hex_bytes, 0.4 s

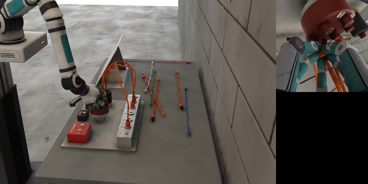R -188 708 1391, 42 69 58, 40 -72 57, 14, tips 0 -17 146, 11 -3 146, 8 11 146, -9 11 146, -11 -3 146. Base. Camera 832, 0 42 91, 100 0 0

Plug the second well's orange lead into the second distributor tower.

7F48337AD800800800E758006978F39CD77499592A98C99A6E597C98D646776997800800800
